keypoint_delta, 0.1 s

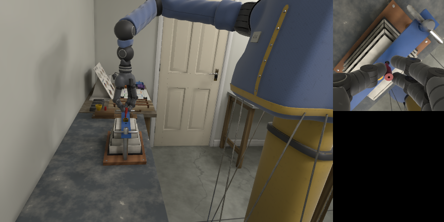R -176 347 1008, 1 100 3, 64 -3 77, 6, tips 0 -15 176, 15 13 177, -15 16 178. Camera 551, 3 33 94, 100 -9 0

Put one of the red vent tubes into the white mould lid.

R498501500505499504500499497t500501500i500500500m500498499
